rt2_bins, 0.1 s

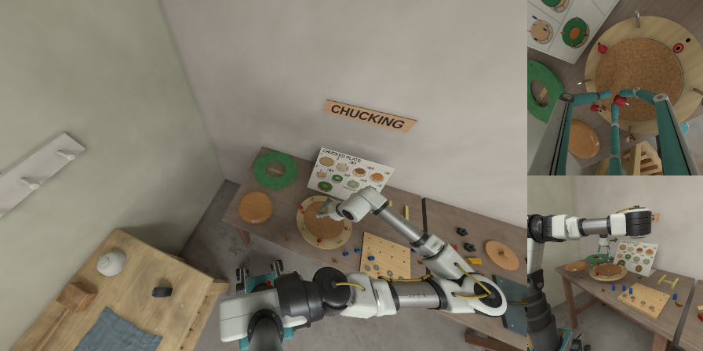R 351 -378 125, 31 2 -95, -91 29 -29, 19, tips 0 -15 199, 14 7 199, -14 7 199. Base. Head -10 58. Camera 86 -23 1007, 52 -9 -85, -17 -98 -1

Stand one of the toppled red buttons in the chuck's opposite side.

0 124 123 129 128 115 147 250 128 128 128 128 128 128 129 128 128 128 128 128 128 128
